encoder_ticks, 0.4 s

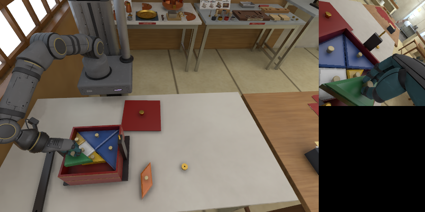R joints 19 54 9 58 31 79 -110, 566 -17 178, 0 3 -100, 3 100 3, 7, tips 12 28 104, 20 46 105, 5 49 105. Torso joints 592. Base. Camera 837 256 754, -63 9 -77, 10 99 4
2259,2657,2148,2704,2402,2952,798,7,12,28,104,20,46,105,5,49,105,592,0,0,2048

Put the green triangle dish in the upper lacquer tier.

2267,2687,2141,2663,2420,2931,839,0,12,35,102,19,43,104,5,43,103,592,0,0,2048
